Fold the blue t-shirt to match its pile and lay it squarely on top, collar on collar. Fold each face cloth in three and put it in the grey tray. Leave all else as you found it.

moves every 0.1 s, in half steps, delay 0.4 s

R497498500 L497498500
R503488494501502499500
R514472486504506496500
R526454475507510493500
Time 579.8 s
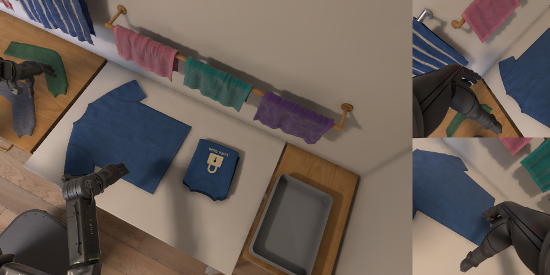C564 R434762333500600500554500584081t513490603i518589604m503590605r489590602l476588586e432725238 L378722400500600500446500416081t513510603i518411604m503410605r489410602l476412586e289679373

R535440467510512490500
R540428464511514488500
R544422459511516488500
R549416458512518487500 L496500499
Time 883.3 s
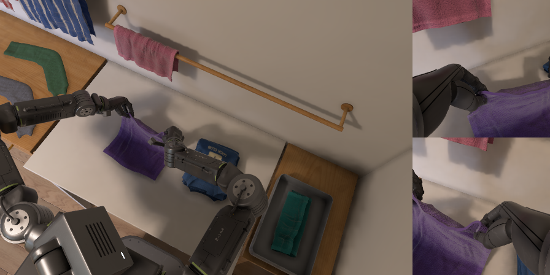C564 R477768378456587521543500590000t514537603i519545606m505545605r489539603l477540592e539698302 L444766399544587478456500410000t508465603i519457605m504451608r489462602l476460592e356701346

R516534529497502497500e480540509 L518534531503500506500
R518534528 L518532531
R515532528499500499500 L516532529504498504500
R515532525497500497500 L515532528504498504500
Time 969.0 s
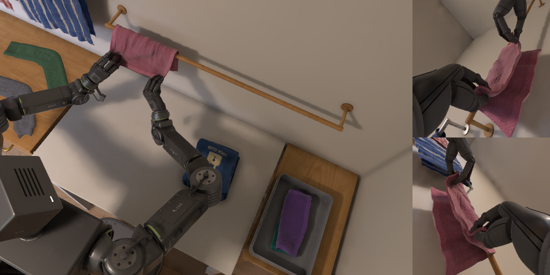C564 R470730416526482595431428506000t514537603i523542604m504542607r489538602l477540592e513723315 L433729435557484580459579546000t514464602i524454605m504456603r489459602l476426592e337733371

R490484476496510521500e496524493 L491484472477490486500
R490482476493504524500e498530487 L491482475474496489500
R490480476492496528500e504528482 L490482476473502491500
R491478475491490530500e508516483 L490480476473506493500
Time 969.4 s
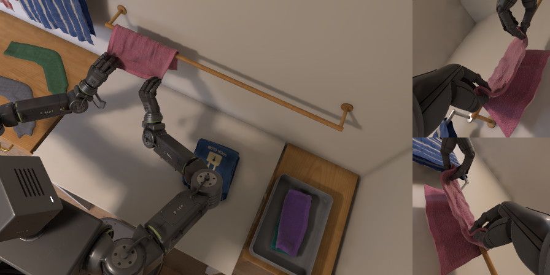C564 R468728413534487593439421511000t514537603i523542604m504542607r489538602l477540592e513725314 L431727431551490585462587533000t514464602i524455605m504456603r489459602l476426592e333735368

R492478476489488531500e511504486 L490480476472508495500
R494478475489488531500e514494488 L491478475472510495500
R495478476489488531500e514494488 L492476476472510495500
R494476475489488531500 L492476476472510495500
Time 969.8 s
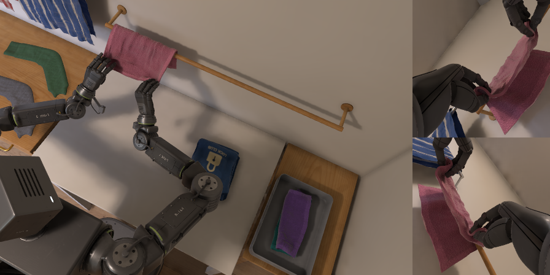C564 R466725409539495592451414516000t514537603i523542604m504542607r489538602l477540592e513729312 L429725427546499589468593518000t513464602i524455605m504456603r489459602l476426592e330736366

R492476476488488533500 L491476478472510495500
R495476476488488533500 L491478478472510495500
R495478479488490530500 L492478479473508496500
R497486483492492520500 L495484485480506498500
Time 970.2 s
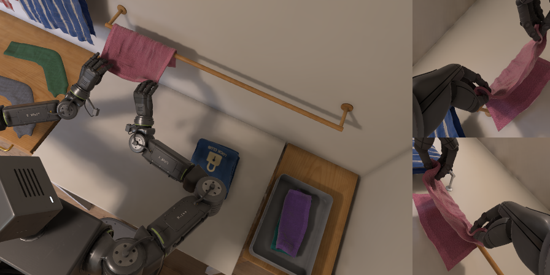C564 R464722405531510594469407520000t514537603i523542604m504542607r489538602l477540592e516729310 L427722423552514584472596501000t513464602i524455605m504456603r489459602l476426592e326732364

R498492490
hold
hold
L500498497
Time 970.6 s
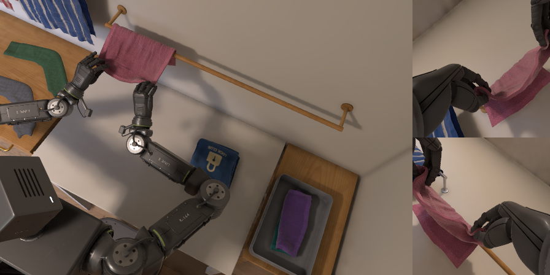C564 R463719402523521595484404525000t514537603i523542604m504542607r489538602l477540592e518729307 L426719420556525579474596487000t513464602i524455605m504456603r489459602l476426592e322728364

hold
hold
hold
R500492492496496513500 L498492493491504497500
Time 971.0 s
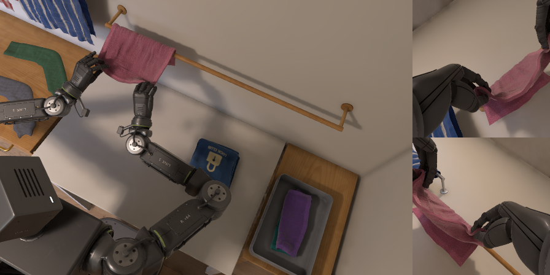C564 R462718400519525595489404527000t514537603i523542604m504542607r489538602l477540592e518729307 L426718418558530576475595481000t513464602i524455605m504456604r489459602l476426592e321726363

R498484484491492524500 L495484487482506496500
R498480479488490533500 L493478482474508495500
R497480475488490533500 L490478479472510495500
R498482476488490533500e513492490 L491480478472510495500
R497484477489488531500 L492482479472510495500
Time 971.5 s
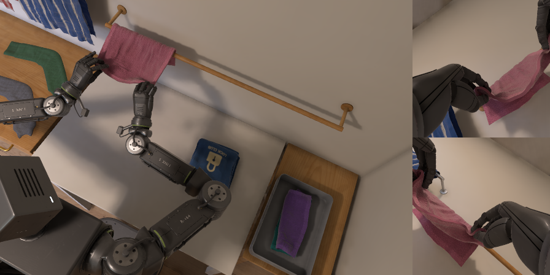C564 R462717400517526595492404528000t514538603i523542604m504542607r489538602l477540592e518729307 L426717418559532574475595479000t513464602i524455605m504456604r489459602l476426592e320726363

R497484477489488531500 L492484479472510495500
R497486477488488530500 L492486479470510496500
R497488477485492524500 L491488478473508499500t504475487
R495488476482496519500 L492488479475506503500
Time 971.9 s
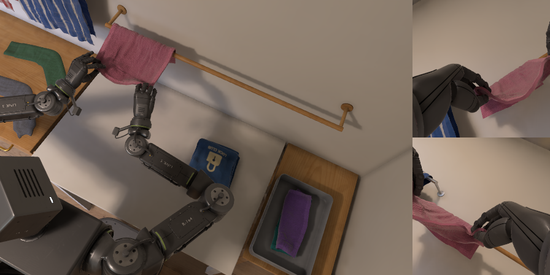C564 R461714396505536593509407535000t514538602i523542604m504542607r489538602l477540592e520728305 L424714415564541564477591465000t513464602i524455605m504456604r489459602l476426592e317721362

R494488475480498515500 L492490479477504506500
R495488476479498513500 L494488477477504506500t504475486m500507497r500501500
R494490477480498512500e509474503 L494488477477504506500
R494490477480498512500 L494488477477504506500i492515494
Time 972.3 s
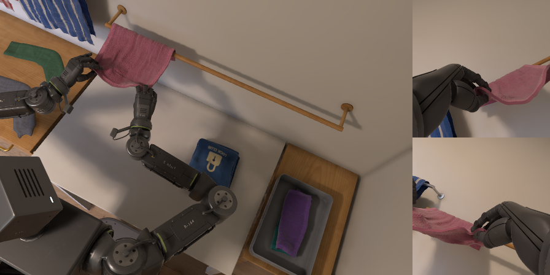C564 R460712393492543590522413543000t514538602i523542604m504542607r489538602l477540592e522727303 L423712411568550553476584451000t513463602i524455605m504456604r489459602l476426592e314716361

R495490476480498512500 L494490477477504506500
R495490476479498513500 L494492477477504506500
R497490477479498513500 L494492477477506506500i492515493m500508497r500501500
R497490477479498513500 L494492477477506506500
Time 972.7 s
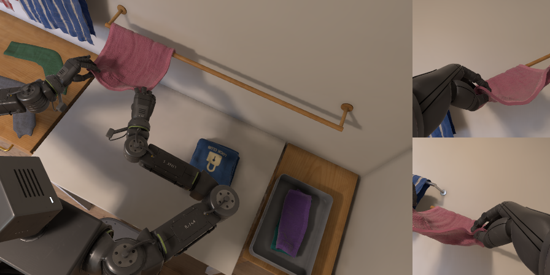C564 R459711389487553584528420554000t514538602i523542604m504542607r489538602l477540592e523724303 L422711407568559544472575441000t513463603i524455605m504455604r489460602l476426592e312711360

R497492477480498512500 L494492477477504506500t505475486i494516492
R497492477480498512500 L495492476477504506500t507475486i498519491
R495492476480498512500 L497492477477504506500m502509496
R495492476479498513500e508464500 L497492477477504506500
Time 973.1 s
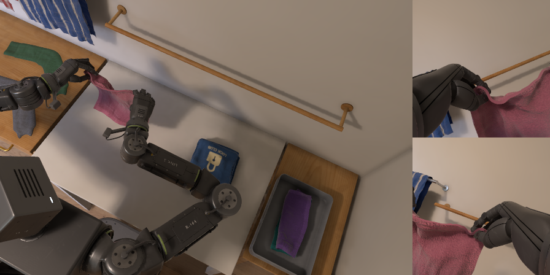C564 R458710385482561577533430564000t514538602i523542605m504542607r489538602l477540592e524720304 L420710404566567533468566432000t510462602i520454606m503455604r489460602l477426592e311708359

R495494476478498512500e514452497 L495494479477504506500
R497494477478498512500e513442495 L494496477477504506500
R497496477480498512500e515444490 L494496477477504506500
R498496476480498512500e511446488 L495496479477504506500
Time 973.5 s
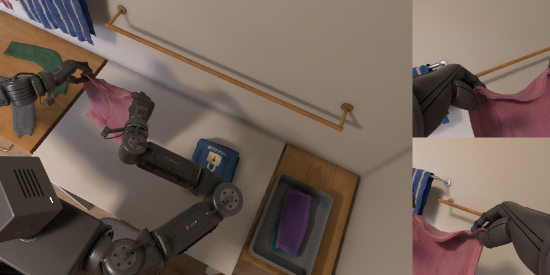C564 R457709381476569569537441572000t514538602i523542605m504542607r489538602l477540592e524718304 L419709400565573522464555424000t510462602i519454606m503454605r490461602l477426592e310705358

R498498476482500510500e510452490 L497498477480504506500
R498500476483500509500e508462491 L497502477486502506500
R498506476483500506500e506472494 L495506476489500506500
R497508477485500505500e505476491 L495508476490500507500e499496501
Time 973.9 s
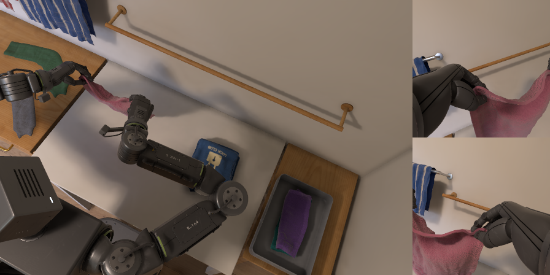C564 R456709378470575559540453579000t514538602i523542605m504542607r489538602l477540592e526709303 L418709396562578510460542419000t510462602i519454606m503454605r490461602l477426592e310704358

R497512477486500506500e507478490 L498512476489500509500
R498516476486500506500e503484491 L498516476487500507500
R498520476486500506500e504484490 L498520476487500507500
R498524476486500506500e507482487 L498522476489500506500
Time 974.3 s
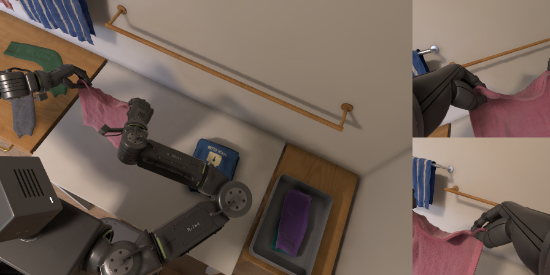C564 R455709374467579551542463583000t514538602i523542605m504542607r489538602l477540592e528702301 L418709392560580502458533415000t510462602i519454606m503454605r490461602l477426592e310703358

R498526476486500506500e503480489 L498526476490500507500
R498528476486500506500e505476486 L497528477490500507500
R498532476485500505500e503476489 L498532476489500509500
R498534476485500505500e504474487 L498534476489500509500
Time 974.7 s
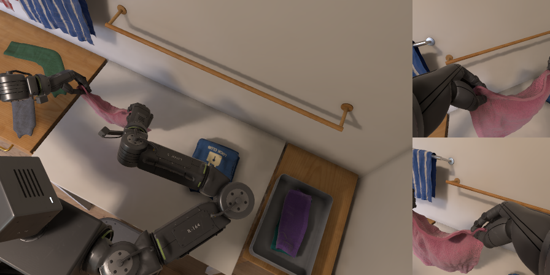C564 R455713370464582545543472586000t514538602i523542605m504542607r489538602l477540592e529699300 L417713388556583497457525413000t510462602i519454606m503454605r490461602l477426592e310702358

R498536476485500505500e503474489 L498536476489500509500
R499536475486500506500e501476487 L498536476489500506500
R499538475486500506500e505480486 L498536476489500506500
R500536477487500505500e504490490 L498536476490500507500
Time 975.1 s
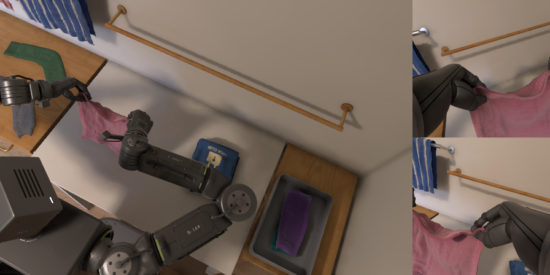C564 R454718366461584538544481588000t514538602i523542605m504542607r489538602l477540592e530695298 L416718385552585491456518412000t510463603i519454606m503454605r490461602l477426592e310703358

R501524484492500503500 L498526484
R500512492 L500512492
R501504496497500500500 L500502497499500501500
R500500497
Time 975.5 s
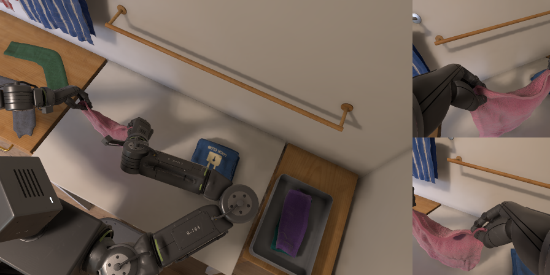C564 R454725362458586531544490589000t514538602i524543605m504542607r489538602l477540592e530691295 L416725381549586486456510411000t510463603i519454606m503454605r490461602l477426592e310703358

L500498497
hold
hold
hold
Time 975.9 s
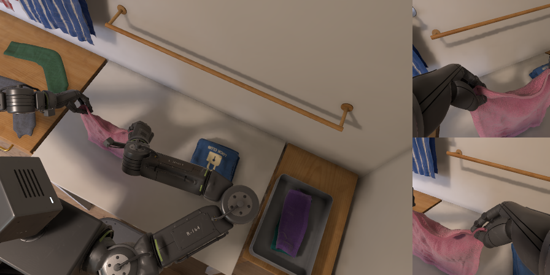C564 R454727361458586528544493589000t514538602i524543605m504542607r489538602l477540592e531690295 L416727379547587484456507411000t510463603i519454606m503454605r490461602l477426592e310704358

hold
hold
hold
hold
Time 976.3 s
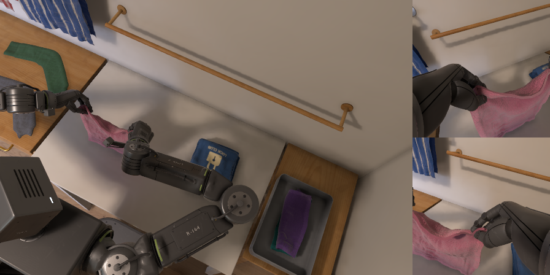C564 R454727361458586528544493589000t514538602i524543605m504542607r489538602l477540592e531690295 L416727379547587484456507411000t510463603i519454606m503454605r490461602l477426592e310704358

hold
hold
hold
hold
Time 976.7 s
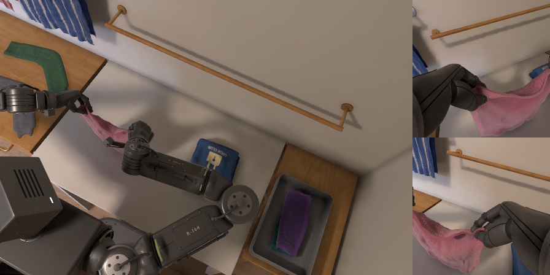C564 R454727361458586528544493589000t514538602i524543605m504542607r489538602l477540592e531690295 L416727379547587484456507411000t510463603i519454606m503454605r490461602l477426592e310704358

hold
hold
hold
hold
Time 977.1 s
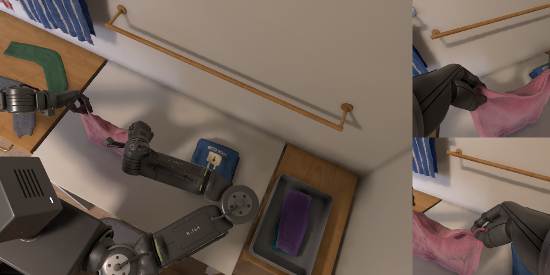C564 R454727361458586528544493589000t514538602i524543605m504542607r489538602l477540592e531690295 L416727379547587484456507411000t510463603i519454606m503454605r490461602l477426592e310704358

hold
hold
hold
hold
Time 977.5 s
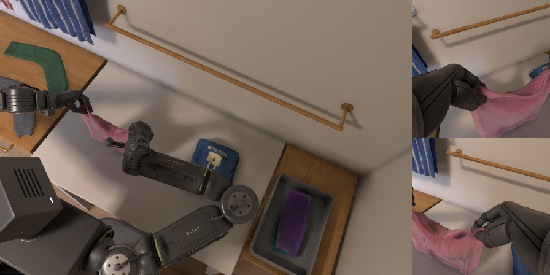C564 R454727361458586528544493589000t514538602i524543605m504542607r489538602l477540592e531690295 L416727379547587484456507411000t510463603i519454606m503454605r490461602l477426592e310704358

hold
hold
hold
hold
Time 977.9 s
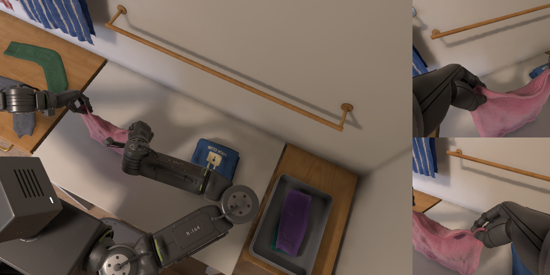C564 R454727361458586528544493589000t514538602i524543605m504542607r489538602l477540592e531690295 L416727379547587484456507411000t510463603i519454606m503454605r490461602l477426592e310704358

hold
hold
hold
hold
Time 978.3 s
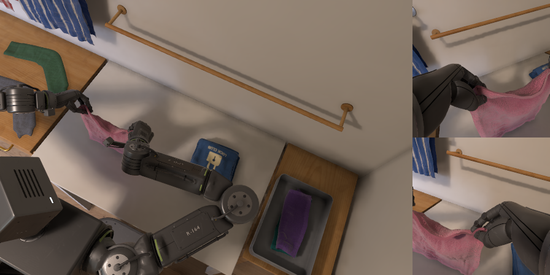C564 R454727361458586528544493589000t514538602i524543605m504542607r489538602l477540592e531690295 L416727379547587484456507411000t510463603i519454606m503454605r490461602l477426592e310704358

hold
hold
hold
hold
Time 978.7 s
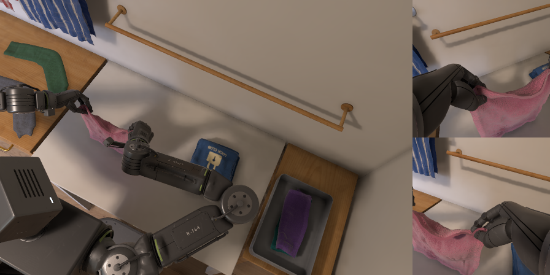C564 R454727361458586528544493589000t514538602i524543605m504542607r489538602l477540592e531690295 L416727379547587484456507411000t510463603i519454606m503454605r490461602l477426592e310704358

hold
hold
hold
R501510499 L500516500
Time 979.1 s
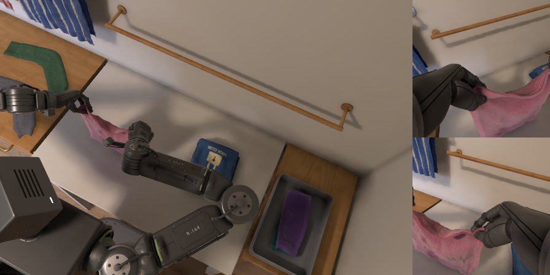C564 R454727361458586528544493589000t514538602i524543605m504542607r489538602l477540592e531690295 L416727379547587484456507411000t510463603i519454606m503454605r490461602l477426592e310704358

R504522501 L501534501
R506530506 L503546506499498499500
R509532508 L503546508
R509530511 L504542510
R510528513 L506538511
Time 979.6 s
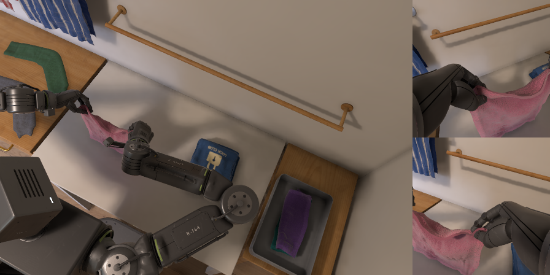C564 R454727361458586528544493589000t514538602i524543605m504542607r489538602l477540592e531690295 L416727379547587484456507411000t510463603i519454606m503454605r490461602l477426592e310704358

R510528515 L507532513
R510526518 L509530514
R512524520499500501500 L510526518499500501500
R512522522 L510524521
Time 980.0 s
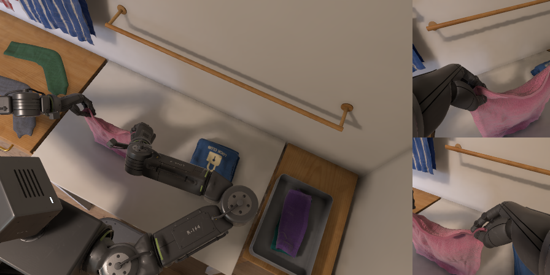C564 R455733362458586528544493589000t514538602i524543605m504542607r489538602l477540592e531694295 L416736381548586483456507410000t510463603i519454606m503454605r490461602l477426592e310707358

R513522524e500506503 L513522524
R513524527499500501500 L513522524499500501500
R515524528 L513524527
R516528529497500500500 L513528527499500501500
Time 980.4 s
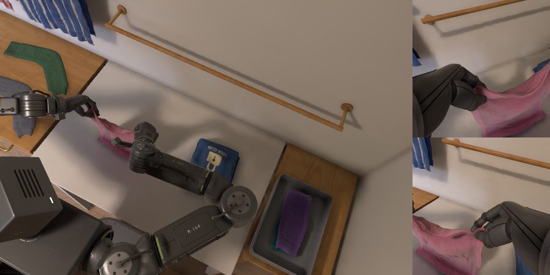C564 R457738366457586527544493589000t514538602i524543605m504542607r489538602l477540592e531698295 L418742384548586483456507410000t510463603i519454606m503454605r490461602l477426592e311709360

R516528529 L515528528499500501500
R518530531499500501500 L516528529
R519530532499500501500 L516528529499498501500
R520532534 L518530531
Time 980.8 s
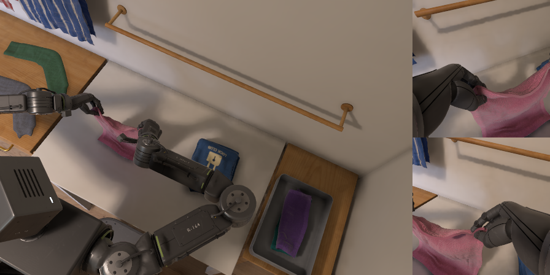C564 R459742371457586526544495590000t514538602i524543605m504542607r489538602l477540592e531699296 L420746389547586482456505410000t510463603i519454606m503454605r490461602l477426592e314711362

R519532535499500501500 L516532532497500500500
R519534535499502501500 L518532534497500500500
R521534536499502501500e490510516 L518532534
R519534535 L518530534499500501500m501510495
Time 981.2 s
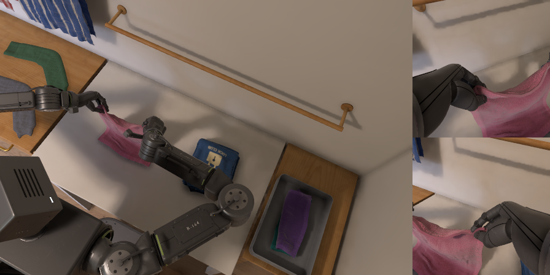C564 R462748377456586525544496590000t514538602i524543605m504542607r489538602l477540592e530702297 L423751394546586481456504410000t510463603i519454606m503454605r490461602l477426592e318714365

R518534536499500501500 L518530534
R519534535 L518532534499500501500
R519534535497500500500 L518532534
R519534535497500500500 L518532534499498501500
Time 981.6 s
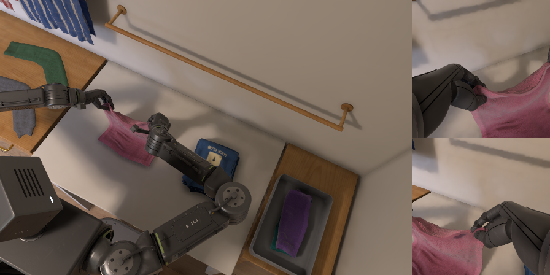C564 R465753382456586524544498590000t514538602i524543605m504542607r489538602l477540592e529705300 L425756399546586479456502410000t510463603i519454606m503454605r490461602l477426592e322717367

R519534535 L516532532500498503500e531510516
R518534536499500499500 L516532532
R519534535498500496500 L518532534502500504500
R518536536 L519534535503500506500
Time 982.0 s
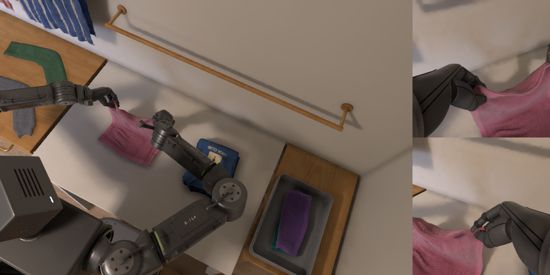C564 R469760390455586523544499590000t514538602i524543605m504542607r489538602l477540592e527707302 L429763406546586478456501410000t510463603i519454606m503454605r490461602l477426592e327721370

R519536535498502496500 L519534535
R519538535498502496500 L519534535504500504500
R519536535498500496500e474508530 L519534535504500504500
R519536535500500494500 L518534534
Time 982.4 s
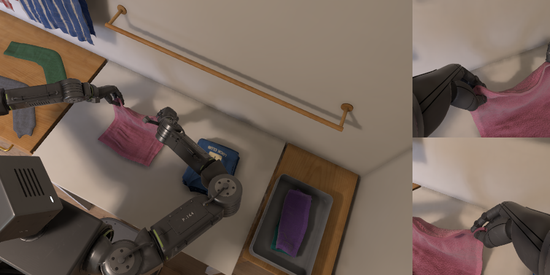C564 R472766396456587521544500590000t514539602i524543605m504542607r489538602l477540592e524710306 L432769413544587478456500410000t510463603i519454606m503454605r490461602l477426592e332722373

R516532535500500494500 L518532531503498506500
R515534531497502494500 L516530529
R515530528498502496500 L515528528503500506500
R513530524498500496500 L515526525
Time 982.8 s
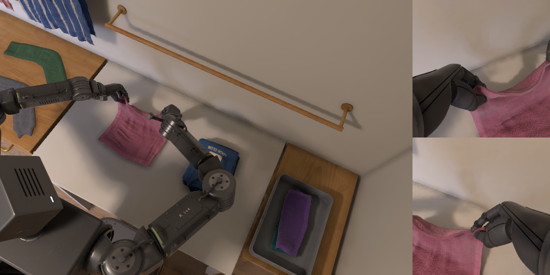C564 R475772402458588520544500590000t514539602i524543605m504542607r489538602l477540592e521712310 L435774418542588479456500410000t510463603i519454606m503454605r490461602l477426592e339725375

R512528522498500496500 L513524521504500504500
R510526521498500496500 L512522520
R509522520 L510520518503498503500
R510520518500500497500 L510520515502500504500
